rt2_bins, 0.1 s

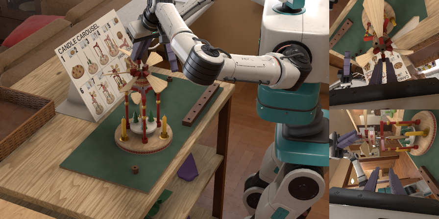R 438 -53 216, -30 94 -12, -17 -18 -97, 32. L 529 102 315, 38 -34 -86, 69 73 1, 11. Base. Camera 119 1633 1109, 17 -83 -53, -98 -20 0

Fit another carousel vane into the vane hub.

0 128 128 128 128 128 128 192 128 127 127 128 128 128 240 128 128 128
